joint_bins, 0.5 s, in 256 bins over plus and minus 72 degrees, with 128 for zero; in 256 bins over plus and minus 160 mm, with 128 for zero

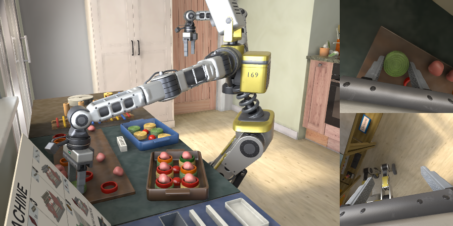R joints -10 128 28 110 -50 90 -147, 349 -307 311, 0 0 -100, 0 -100 0, 110. L joints 74 72 -91 23 -79 69 12, 345 757 35, 8 15 -99, 87 -49 0, 56. Torso joints 351. Base. Camera -219 1364 502, 37 -88 -30, -92 -38 -2

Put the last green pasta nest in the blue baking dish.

128 128 128 128 128 128 128 255 129 129 128 129 127 128 128 121 128 128 128 128
